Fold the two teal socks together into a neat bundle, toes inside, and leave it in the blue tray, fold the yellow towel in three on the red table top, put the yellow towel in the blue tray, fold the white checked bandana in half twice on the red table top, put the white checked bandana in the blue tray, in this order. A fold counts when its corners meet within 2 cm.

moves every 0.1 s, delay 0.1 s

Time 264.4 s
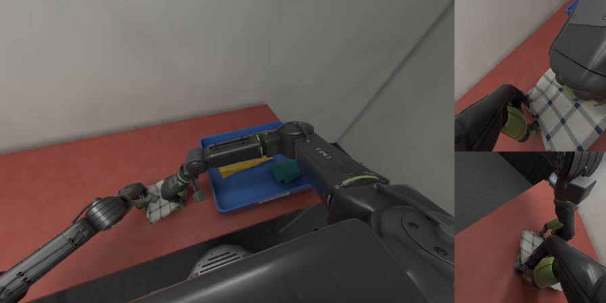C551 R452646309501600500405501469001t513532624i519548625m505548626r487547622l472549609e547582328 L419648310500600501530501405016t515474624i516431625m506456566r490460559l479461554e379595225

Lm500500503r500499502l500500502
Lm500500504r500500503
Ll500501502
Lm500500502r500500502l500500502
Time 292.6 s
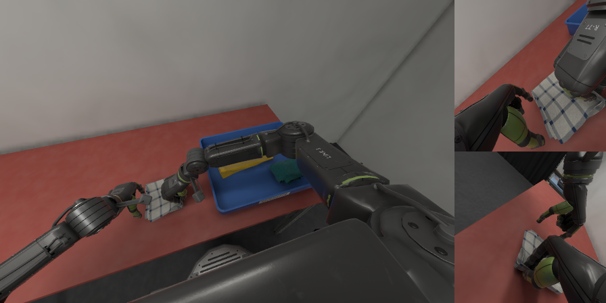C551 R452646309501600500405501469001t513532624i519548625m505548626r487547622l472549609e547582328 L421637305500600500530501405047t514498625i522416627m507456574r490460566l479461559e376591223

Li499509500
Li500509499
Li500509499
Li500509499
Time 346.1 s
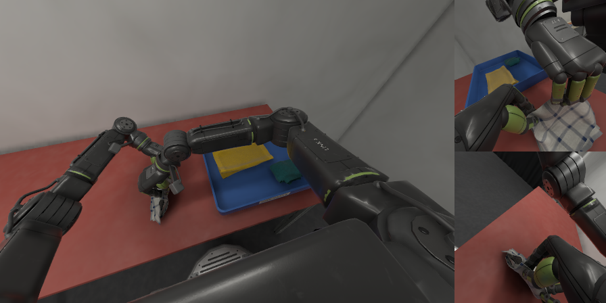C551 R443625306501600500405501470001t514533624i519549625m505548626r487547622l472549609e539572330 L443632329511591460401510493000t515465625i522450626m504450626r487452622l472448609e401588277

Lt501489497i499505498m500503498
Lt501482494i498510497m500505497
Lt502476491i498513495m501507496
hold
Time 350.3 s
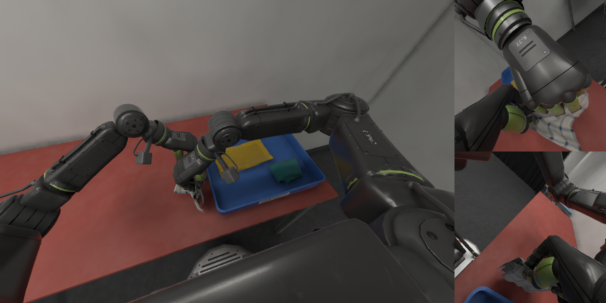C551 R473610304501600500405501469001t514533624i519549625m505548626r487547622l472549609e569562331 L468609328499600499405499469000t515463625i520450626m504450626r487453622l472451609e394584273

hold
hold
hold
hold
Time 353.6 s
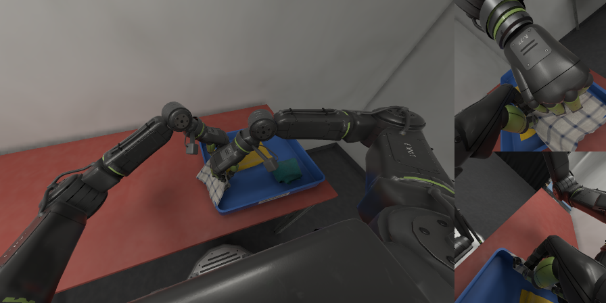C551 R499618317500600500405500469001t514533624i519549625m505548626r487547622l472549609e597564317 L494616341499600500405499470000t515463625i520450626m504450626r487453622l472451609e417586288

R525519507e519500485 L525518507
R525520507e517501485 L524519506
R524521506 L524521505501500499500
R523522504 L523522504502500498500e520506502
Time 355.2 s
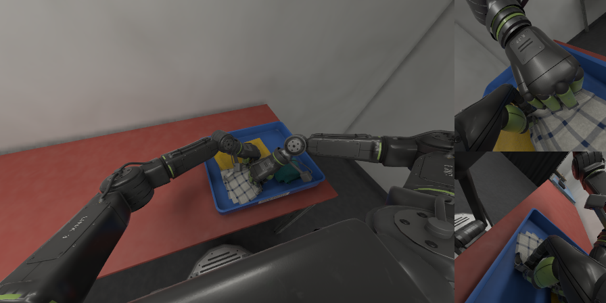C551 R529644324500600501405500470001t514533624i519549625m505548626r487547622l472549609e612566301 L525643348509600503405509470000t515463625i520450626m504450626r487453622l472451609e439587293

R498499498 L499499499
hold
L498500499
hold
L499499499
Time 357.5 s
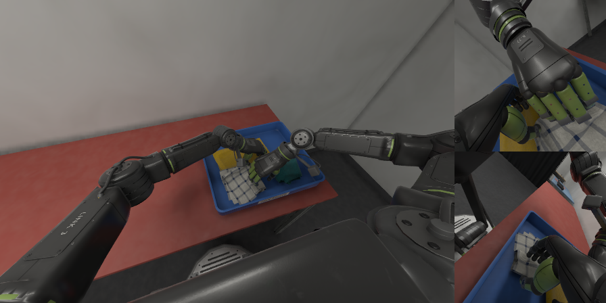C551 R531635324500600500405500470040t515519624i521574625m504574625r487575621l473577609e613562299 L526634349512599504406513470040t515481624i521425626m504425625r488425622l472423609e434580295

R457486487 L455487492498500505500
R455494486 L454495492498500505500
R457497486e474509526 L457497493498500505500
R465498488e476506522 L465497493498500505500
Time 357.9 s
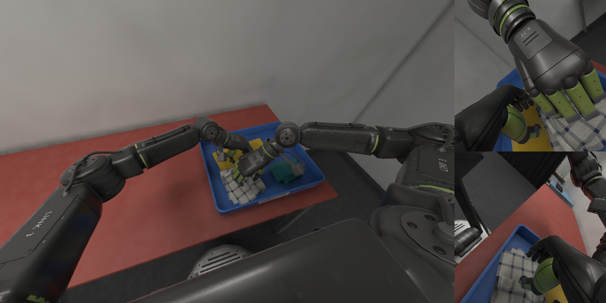C551 R513630319500600500405500470040t515519624i521574625m504574625r487575621l473577609e604566310 L507629346505600502405506469040t515481624i521425626m504425625r488425622l472423609e420577293

R473497491e481506516 L472498494499500504500
R483498494e488503510 L482498496
L492499498
hold
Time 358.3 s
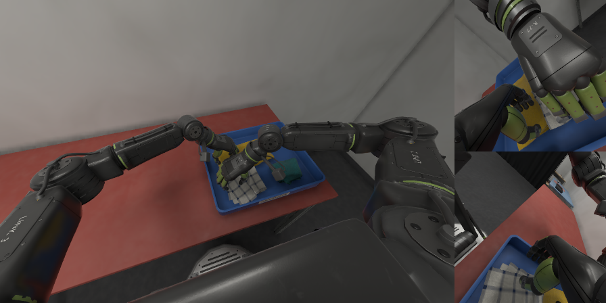C551 R503629316500600500405500470040t515519624i521574625m504574625r487575621l473577609e598567315 L497628344501600501405501469040t515481624i521425626m504425625r488425622l472423609e414576291

R500499499500499500500 L500499499499500501500
hold
L499499499500500500500
Rt505502500i500504500m500501500 L499499498
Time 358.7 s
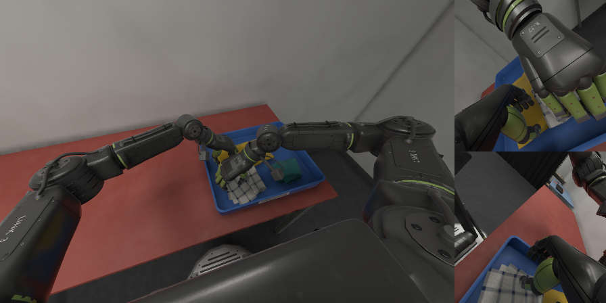C551 R503629316500600500405500469040t515519624i521574625m504574625r487575621l473577609e598567315 L497628344500600500405500469040t515481624i521425626m504425625r488425622l472423609e414575291

Rt529516498i501522499m500513503r500505501l500501500
Rt549537486i503546490m500540501r499520501l497509499
Rt547556469i505555479m500560489r497541496l493522494
Rt520564456i504541477m501560476r496554483l490536484
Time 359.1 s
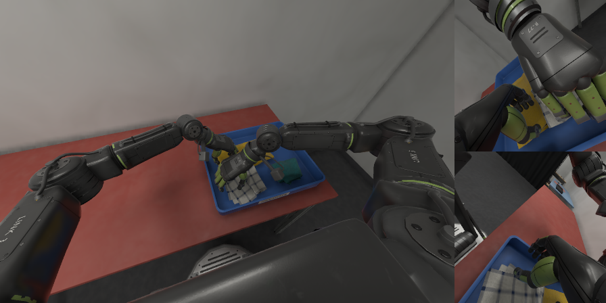C551 R503629316500600500405500469048t555542618i523608621m504602629r487588623l471582609e598567315 L497628344500600500405500469040t515481624i521425626m504425625r488425622l472423609e414575291

Rt493551462m501538478r497542481l491534480
Rt485529478i501509492m501513490l495519486
Rt491509495i499499501m500499500
Rt497494506i494480517m499477514r500493505l500499501
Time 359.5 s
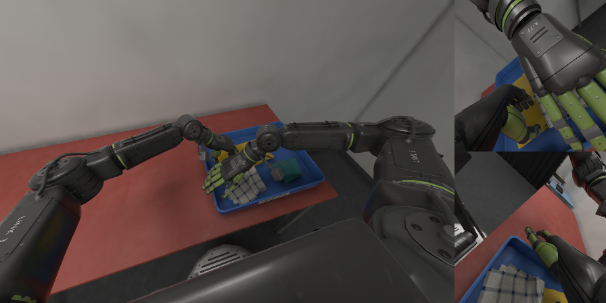C551 R503629316500600500405500469028t560601575i526640601m505649607r483638604l461618590e598567315 L497628344500600500405500469040t515481624i521425626m504425625r488425622l472423609e414575291

Rt494479513i490447527m499432515r502453517l502481512
Rt483465511i493421520m501405483r505413496l510439509
Rt471456501i497431507m502423457r506416459l515425480
Rt472462495m503465457r505452450l512446459
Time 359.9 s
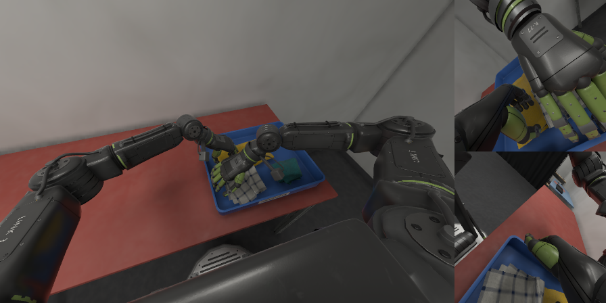C551 R503629316500600500405500469000t547576589i516575629m504561610r486567614l468575604e598567315 L497628344500600500405500469040t515481624i521425626m504425625r488425622l472423609e414575291

Rt482477493i501486497l508480465
Rt492491496i500496499m500498493l503498486
Rt496498497m500500495r500500494l501500494
Rt498499498 Lt504498501i500496500
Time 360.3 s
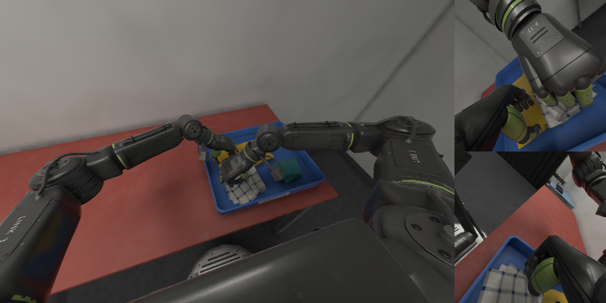C551 R503629316500600500405500469000t524545583i517550625m506543577r490540570l477538563e598567315 L497628344500600500405500469040t515481624i521425626m504425625r488425622l472423609e414575291

Lt528485498i501478499m500487503r499495501
Rt499499498 Lt548464486i503458491m500462501r499484501l497491499
Rt498499499 Lt547445469i504444477m500440490r496451492l493476493
Lt521436457i504458476m500442479r496446484l491466486
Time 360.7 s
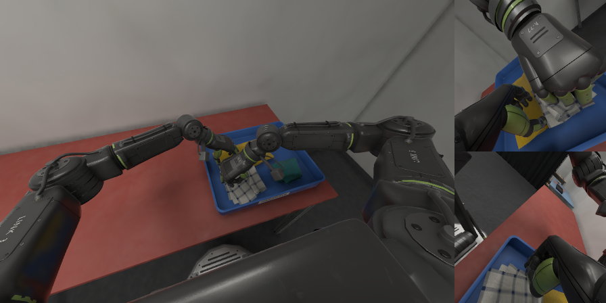C551 R503629316500600500405500469000t523544581i517548625m506544574r490540566l478539560e598567315 L497628344500600500405500469047t554459618i523393622m504399629r487413623l470418609e414575291

Lt495448461i502475481m500466481r496454477l492467480
Lt484470479i501490490m501486489r498477483l496482487
Lt491492496i499499500m500497498l498493494
Lt496506506i494522519m500517511r500506505l499501501
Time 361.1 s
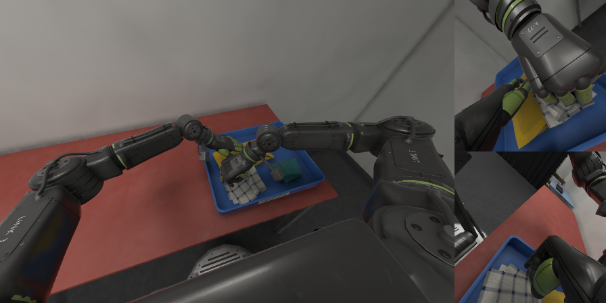C551 R503629316500600500405500469000t521544581i517548625m506544574r490540566l478539560e598567315 L497628344500600500405500469028t560399575i526358599m504353608r482358601l462382590e414575291

Lt494521512i491554530m499571515r502550521l502520512
Lt483534511i492581522m501598481r506591500l510561508
Lt471543501i496566508m502578454r507588461l515575480
Lt472536494i500536498m502533454r505550451l512554458
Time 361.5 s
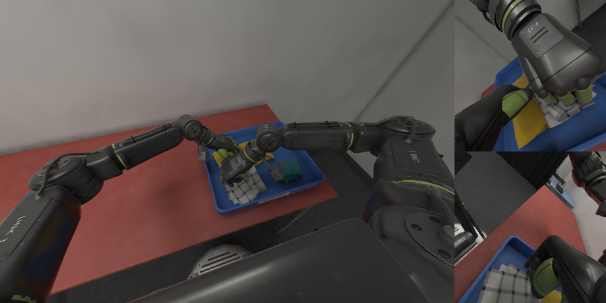C551 R503629316500600500405500469000t521544581i517548625m506544574r490540566l478539560e598567315 L497628344500600500405500469000t547424588i516426629m505441610r487432614l468425604e414575291

Lt481523493r502513469l508520466
Lt491509495i500504499m501501493r501502491l503502486
Lt495503497r500500494l501500495
R500503498500500502500 L499502498499500500500i501504499m500500499l500499496
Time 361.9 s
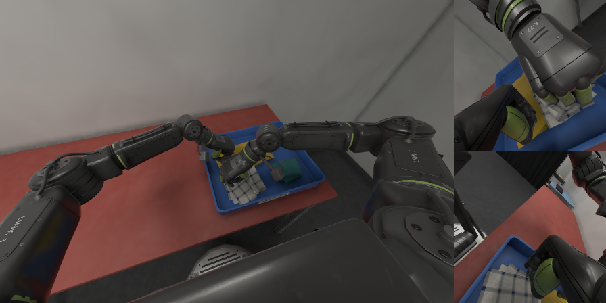C551 R503629316500600500405500469000t521544581i517548625m506544574r490540566l478539560e598567315 L497628344500600500405500469000t524454582i517449625m506457575r490461571l477462563e414575291

R501509497499501505500 L498507497498500501500t498502499r500499496
R501515496498501508500 L497511495496501502500
R501518495497500509500 L496514495495501502500i500501500
R501520496497500509500 L496516495496500502500
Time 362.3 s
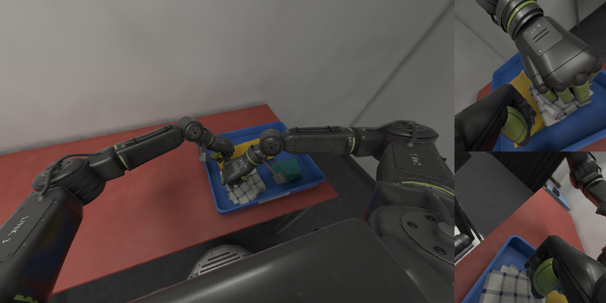C551 R503634315491600497405491470000t521544581i517548625m506544574r490540566l478539560e601571311 L496632343498600495405497470000t521456581i518452625m506456574r490460566l477461560e416577291

R501523497498500508500 L496520495496500502500t500500499e506506500
R500523497499500506500 L497520496497500501500e506506500
R499520497499500503500 L498517498
R499513498 L499511498
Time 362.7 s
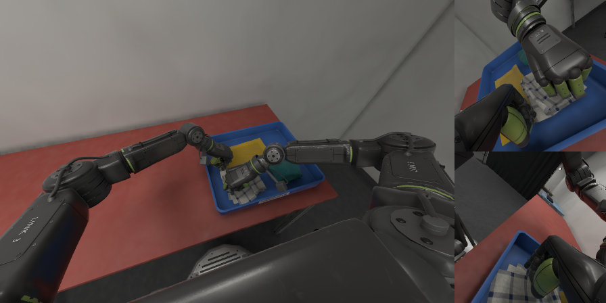C551 R503644314481598494407480470000t521544581i517548625m506544574r490540566l478539560e602576308 L494641342496599490405493470000t521456580i518453624m506456574r490460566l477461560e417580291

L499504498500500500500
hold
hold
hold
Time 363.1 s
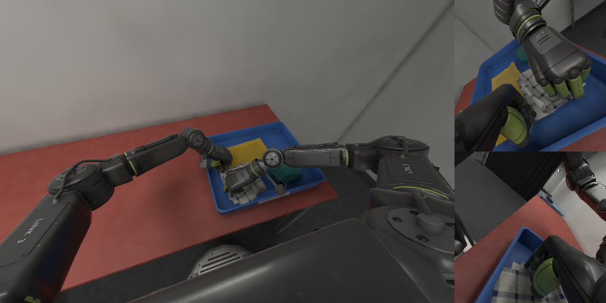C551 R503647314481598494407480470000t521544581i517548625m506544574r490540566l478539560e601577308 L494643341496599490405493470000t521456580i518453624m506456574r490460566l477461560e418581290

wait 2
R499500499 L500499499
R500501499 L499500499
R500501499 L499501499
L498501498
R499500499
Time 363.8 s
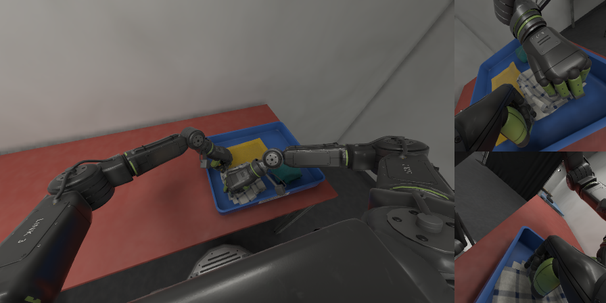C551 R503647314481598494407480470000t521544581i517548625m506544574r490540566l478539560e601577308 L494644341496599490405493470000t521456580i518453624m506456574r490460566l477461560e418582290

R499501499 L498501498
R499501499 L499501499
R500501499500500501500 L499501499
hold
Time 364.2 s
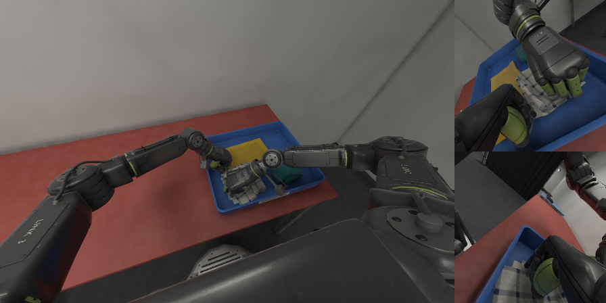C551 R503648314481598493407479470000t521544581i517548625m506544574r490540566l478539560e601578308 L494644341496599490405493470000t521456580i518453624m506456574r490460566l477461560e418582290

R500500499 L499500498
hold
L499500499
hold
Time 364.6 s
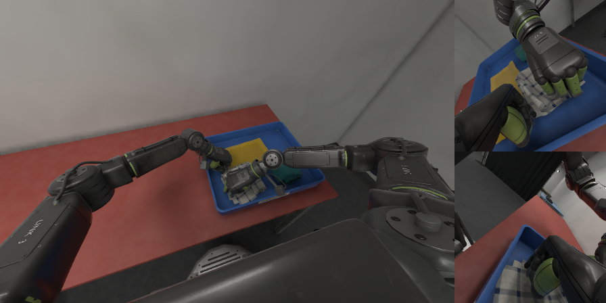C551 R503648314480598493407479470000t521544581i517548625m506544574r490540566l478539560e601578308 L494645341496599490405493470000t521456580i518453624m506456574r490460566l477461560e418582290

hold
hold
R499500499 L503501500
L507502501
L506502501
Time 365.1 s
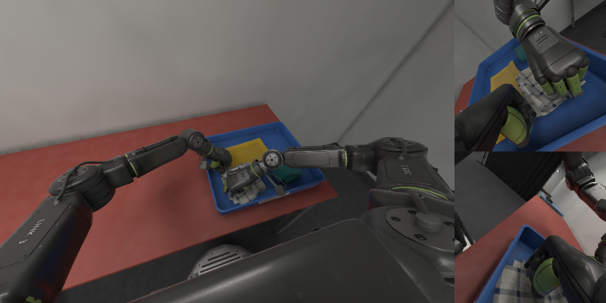C551 R503648314480598493407479470000t521544581i517548624m506544574r490540566l478539560e601578308 L495646342496599490405493470000t521456580i518454624m506456574r490460566l477461560e420583290

R500500499 L503502500
Li499497501
R499501499
L499501498
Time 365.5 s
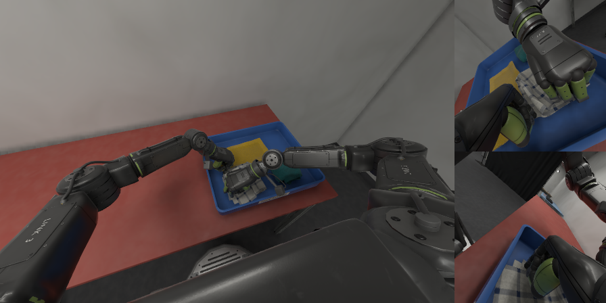C551 R503649314480598493407479470000t521544581i517548624m506544574r490540566l478539560e601578308 L496646342496599490405493470000t521456580i518455624m506456574r490460566l477461560e421583291

R500500499 Li499495502
Li499494502
hold
Li499493502
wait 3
R500500498 Li498493502
R501500496
R501500494 Li498492502
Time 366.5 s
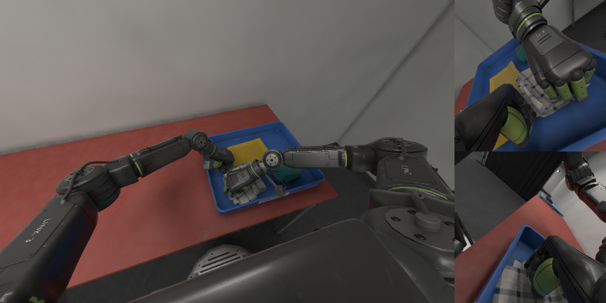C551 R504649314480598494407479470000t521544581i517548625m506544574r490540566l478539560e602578308 L496646342496599490405493470000t521456580i517454624m506456574r490460566l477461560e421583291

R502500494i500501500 Li498491502
R502501494
R502500494
R502500493 Li498491503
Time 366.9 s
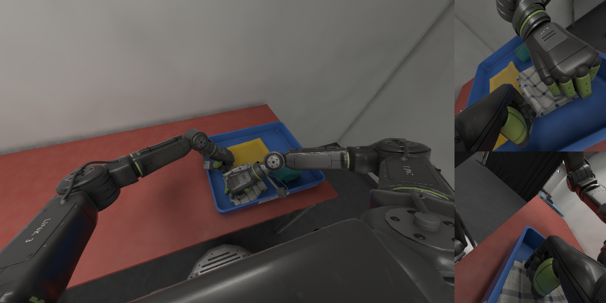C551 R505649312480598494407479470000t521544581i517548624m506544574r490540566l478539560e603578307 L496646342496599490405493470000t521456580i517454624m506456574r490460566l477461560e421583291

R501501494
R501500495i500499500
Li498491502
Ri500499499 Li498492502
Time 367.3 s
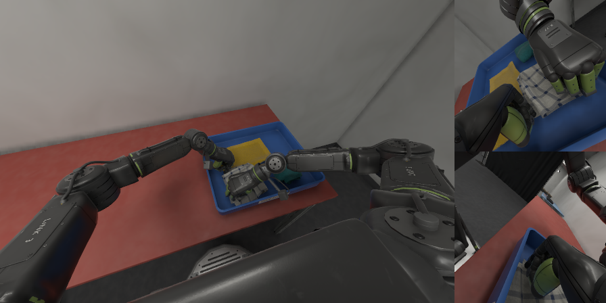C551 R505649311480598494407479470000t521544581i517548625m506544574r490540566l478539560e603577306 L496646342496599490405493470000t521456580i517452624m506456574r490460566l477461560e421583291

Ri500499499 Li499494502
Ri500499499 Li499495502
Ri500498499 Li499496502
Ri501496499 L499502499i499493502
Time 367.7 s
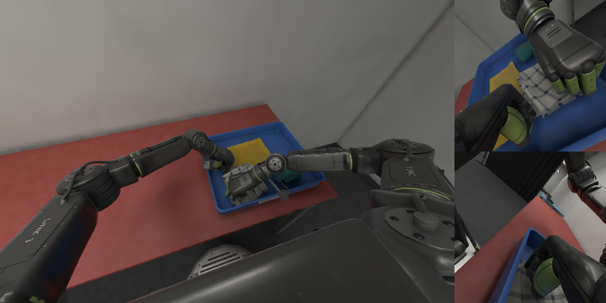C551 R505649311480598494407479470000t521544581i517547624m506544574r490540566l478539560e603577306 L496646342496599490405493470000t521456580i517452624m506456574r490460566l477461560e421583291

Ri501495498
Ri501494498
Ri501495498 Li498492502
R499500499i501496498
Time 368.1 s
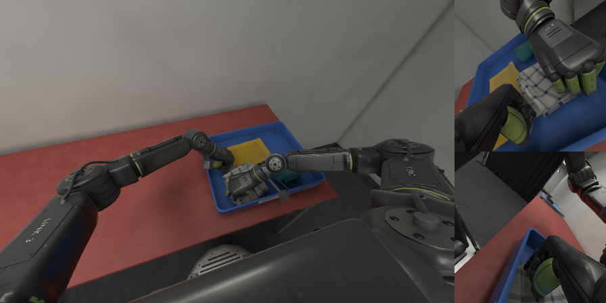C551 R505649311480598493407479470000t521544581i518542622m506544574r490540566l478539560e603577306 L496646342496599490405493470000t521456580i517453624m506456574r490460566l477461560e421583291

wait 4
Ri500499500
hold
hold
L500490499497500499500
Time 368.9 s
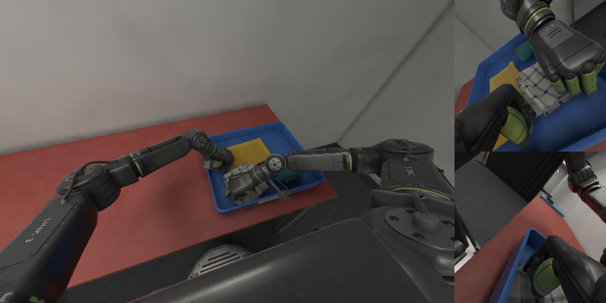C551 R505649311480598493407479470000t521544581i519539621m506544574r490540566l478539560e603578306 L496646342496599490405493470000t521456580i517452624m506456574r490460566l477461560e421583291

L501480499493500498500
Ri499501500 L505479495491500497500i499495501
L508485489490500497500i500502500
L510493483489500497500i501503499
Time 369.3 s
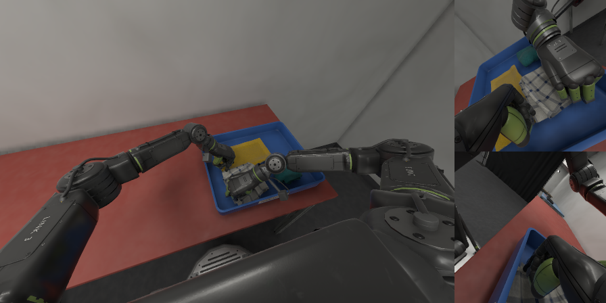C551 R505649310480598493407479470000t521544581i519539621m506544574r490540566l478539560e603577306 L498639340499598479405493471000t521456580i517448626m506456574r490460566l477461560e422581292

Ri499501501 L512500481489500497500i501503499
L511508482491500497500
L509515484493500497500i500501500
L505518490495500498500
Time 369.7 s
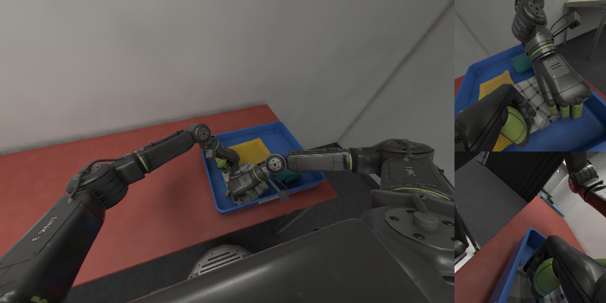C551 R505649311480598493407479470000t521544581i519540621m506544574r490540566l478539560e603577306 L503641333504594465404493472000t521456580i518452625m506456574r490460566l477461560e425585291

L501517495
Ri499501500 L499510498
hold
Ri499503501
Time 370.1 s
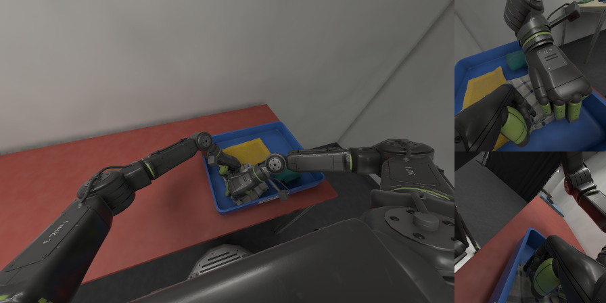C551 R505649311480598493407479470000t521543581i519540621m506544574r490540566l478539560e603577306 L504647331505592462404493472000t521456580i517452624m506456574r490460566l477461560e427588290

Ri498503501
Ri498503501
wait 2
Li499499500
Ri499501500
L499500498
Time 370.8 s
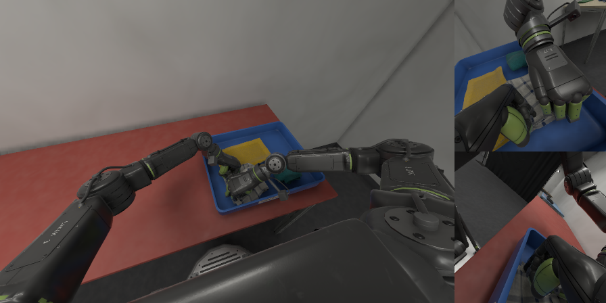C551 R505649311480598493407479470000t521544581i518542622m506544574r490540566l478539560e603577306 L504647331505592462404493472000t521456580i517453624m506456574r490460566l477461560e427588290

Ri499500500
hold
Ri500499500 Li499497501
Ri500499499
Ri500498499 Li499496501
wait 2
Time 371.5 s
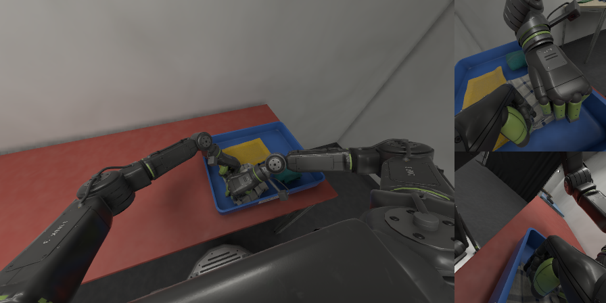C551 R505649311480598493407479470000t521544581i519540621m506544574r490540566l478539560e603578306 L504647331505592462404493472000t521456580i517454624m506456574r490460566l477461560e427588290

Ri500499500 L500500499i499496501
Li499495501
L499500498
L499500499
L498500501i499494502
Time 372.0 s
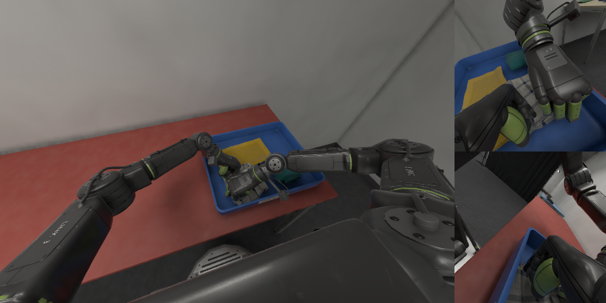C551 R505649311480598493407479470000t521544581i519540621m506544574r490540566l478539560e603578306 L504647331505592462404493472000t521456580i517454624m506456574r490460566l477461560e427588290

L497500503
R500500499i499501500 L496500505
L495501507i499495501
L495501507
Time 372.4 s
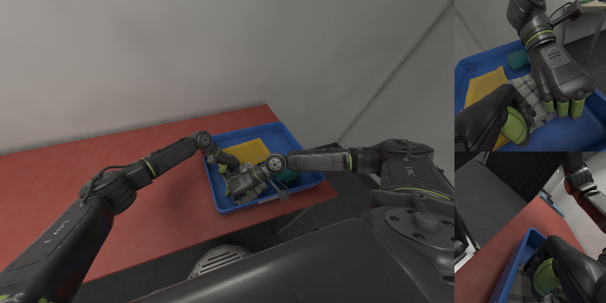C551 R505649311480598494407479470000t521544581i519540621m506544574r490540566l478539560e603578306 L503647333505592462404494472000t521456580i517452625m506456574r490460566l477461560e429588291

Ri499501500 L494501507
R499500498 L494500508i498494502
L494500508
R499500498i499500500 L494501507
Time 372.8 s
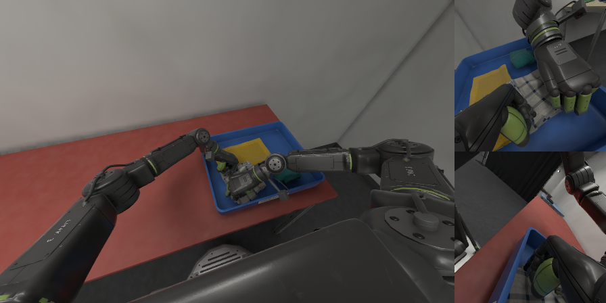C551 R505649311480598494407479470000t521544581i519541621m506544574r490540566l478539560e603578306 L502647336505592462404494472000t521456580i517452625m506456574r490460566l477461560e431587292

Ri500499500 L494501507
L494501506
Ri500498499 L495502505i499496501
L496502503
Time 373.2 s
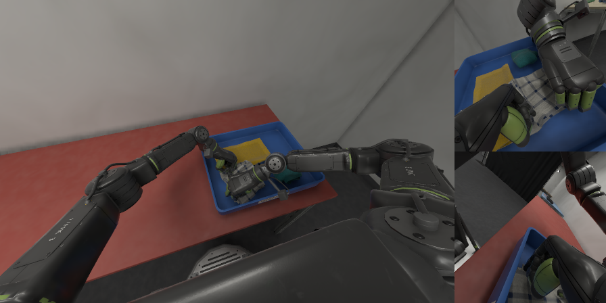C551 R505649311480598494407479470000t521544581i519540621m506544574r490540566l478539560e603578306 L501647338505592461404494472000t521456580i517451625m506456574r490460566l477461560e432587292

Li499497500
R499500498
hold
hold
Li499494501
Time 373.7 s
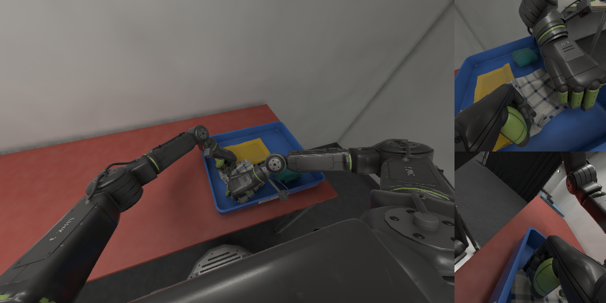C551 R505649311480598494407479470000t521544581i519539620m506544574r490540566l478539560e603578306 L500647339505592462404494472000t521456580i517452624m506456574r490460566l477461560e432587292

hold
Ri500499500
hold
R502491498 L497492501501500501500i498494501
R504479499500500499500 L497482503502500501500i498493501
R500472504501500497500i499505502 L498474505505500501500i499496501e489484505
R494471506502500496500i498508504 L498472505508500501500i499500500e485482505
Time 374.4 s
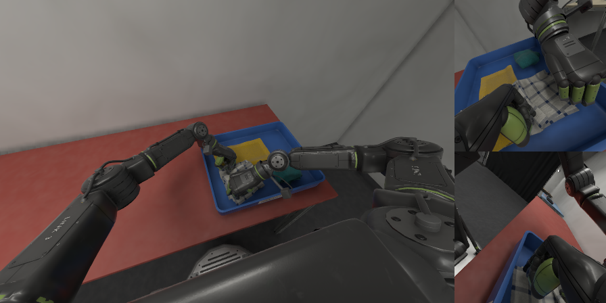C551 R506642311482598494407481470000t521544581i519539621m506544574r490540566l478539560e605574306 L500641340504594465404493472000t521456580i517451625m506456574r490460566l477461560e429583293

R489475508502500495500i498508504 L497474505510499501500i500501500
R487480509502500494500i499505502 L496479504510499501500i500501500
R489484508502500494500 L497484504509500501500
R492487506501500496500 L498488503507500501500
